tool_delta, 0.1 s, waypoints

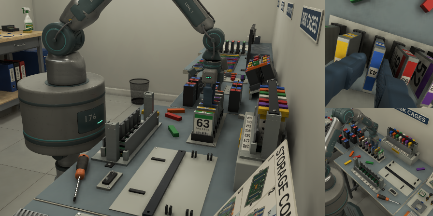R 183 390 1109, 0 100 0, 30 0 95, 21. Base. Camera 1343, 1 34 94, 100 -2 0

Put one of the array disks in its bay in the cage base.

R500498506500499502479
